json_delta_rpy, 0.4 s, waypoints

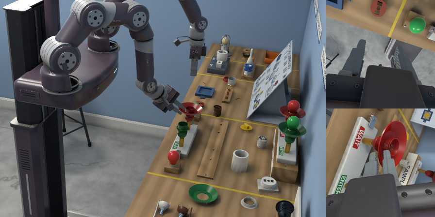R 393 173 929, 50 55 -67, 45 50 74, 12. L 391 447 989, 0 0 -100, 14 -99 0, 54. Base. Camera 690 -1415 1792, -20 86 -47, 97 25 5

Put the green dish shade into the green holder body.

{"right": {"position": {"x": -2.4, "y": -42.5, "z": 40.6}, "rotation": {"roll": -0.6, "pitch": 0.7, "yaw": -3.8}}, "left": {"position": {"x": 0.0, "y": 0.1, "z": 0.0}}, "base": {"forward": 0.0, "left": 0.2, "turn_left": 0.0}}
